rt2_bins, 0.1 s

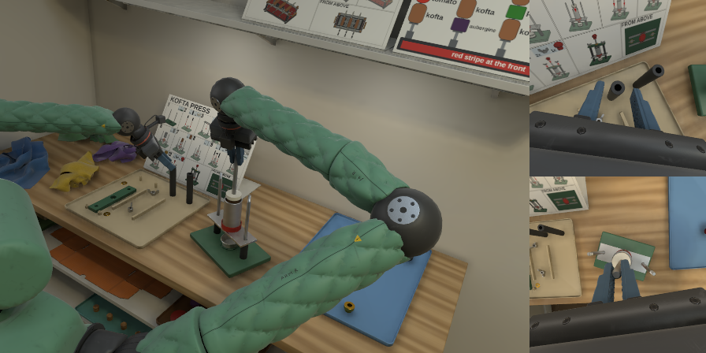R 638 -294 307, 33 -9 -94, -26 -97 0, 11. L 866 -28 133, 34 -55 -77, -85 -53 0, 40. Base. Camera -399 -463 843, 87 7 -48, 14 -98 11

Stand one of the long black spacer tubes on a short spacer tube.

0 128 128 125 128 128 128 237 129 126 122 128 128 128 162 128 128 128
